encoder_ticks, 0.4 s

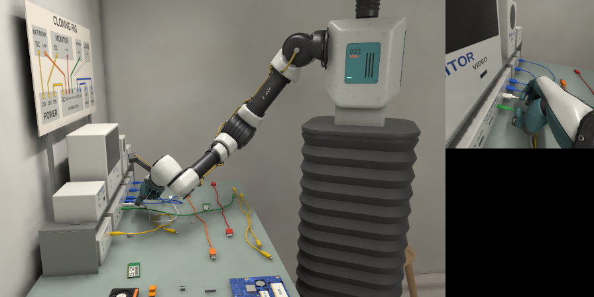R joints -4 37 71 -9 -95 160, 229 -663 50, 13 -53 -84, -91 -40 12, 7, tips 17 31 106, 18 63 108, 6 43 74, -10 40 66, -21 39 60. Torso joints 446. Base. Camera 1146 42 470, -90 -39 -21, -40 92 0
1997,2473,2856,1949,970,3873,7,17,31,106,18,63,108,6,43,74,-10,40,66,-21,39,60,446,0,0,2048

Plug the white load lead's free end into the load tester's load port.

1928,2495,2973,2006,908,3898,7,18,30,106,18,63,108,6,43,74,-10,40,66,-21,39,60,446,0,0,2048
